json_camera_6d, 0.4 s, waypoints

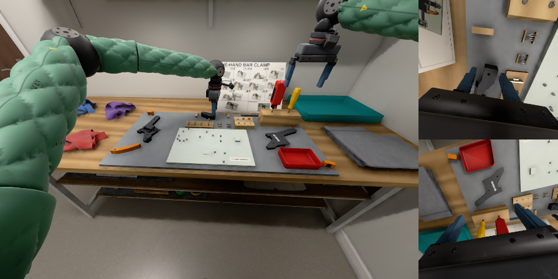R 350 -209 518, 0 78 63, -100 -3 4, 110. L 30 -168 795, 0 78 63, -18 62 -76, 52. Base. Head 3 38. Camera 435, 0 -78 -63
{"right": {"position": [0.350, -0.209, 0.518], "rotation": [-0.055, 0.628, -0.776, -0.999, -0.033, 0.043], "gripper": 0.110}, "left": {"position": [0.030, -0.168, 0.795], "rotation": [0.984, 0.110, -0.140, -0.178, 0.619, -0.765], "gripper": 0.052}, "base": [0.000, 0.000, 0.000], "head": [0.055, 0.672]}

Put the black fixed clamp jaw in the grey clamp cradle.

{"right": {"position": [0.350, -0.209, 0.518], "rotation": [-0.055, 0.628, -0.776, -0.999, -0.032, 0.044], "gripper": 0.110}, "left": {"position": [0.024, -0.144, 0.808], "rotation": [0.984, 0.110, -0.140, -0.178, 0.619, -0.765], "gripper": 0.052}, "base": [0.000, 0.000, 0.000], "head": [0.055, 0.672]}
